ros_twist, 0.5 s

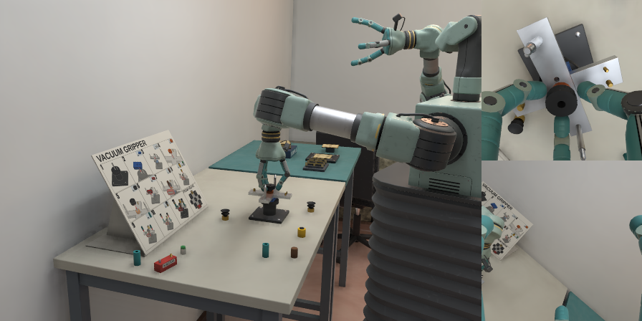R 424 -219 561, 82 57 -7, 58 -81 12, 142, tips 0 -82 147, 71 41 147, -71 41 147. L 564 71 107, 0 0 -100, -88 -47 0, 37, tips 0 27 147, 23 -13 146, -23 -13 147. Base. Camera -241 1242 538, 60 -76 -24, -78 -62 1

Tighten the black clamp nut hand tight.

right_twist: {linear: {x: 0.000, y: 0.000, z: 0.000}, angular: {x: 0.00, y: 0.00, z: 0.00}}
right_gripper: {position: 0.142}
right_thumb: {thumb_x: 0.000, thumb_y: 0.000, thumb_z: 0.000}
right_index: {index_x: 0.000, index_y: 0.000, index_z: 0.000}
right_middle: {middle_x: 0.000, middle_y: 0.000, middle_z: 0.000}
left_twist: {linear: {x: 0.001, y: 0.000, z: 0.001}, angular: {x: 0.01, y: -0.01, z: 2.13}}
left_gripper: {position: 0.037}
left_thumb: {thumb_x: 0.000, thumb_y: 0.000, thumb_z: 0.000}
left_index: {index_x: 0.000, index_y: 0.000, index_z: 0.000}
left_middle: {middle_x: 0.000, middle_y: 0.000, middle_z: 0.000}
cmd_vel: {linear: {x: 0.000, y: 0.000}, angular: {z: 0.000}}
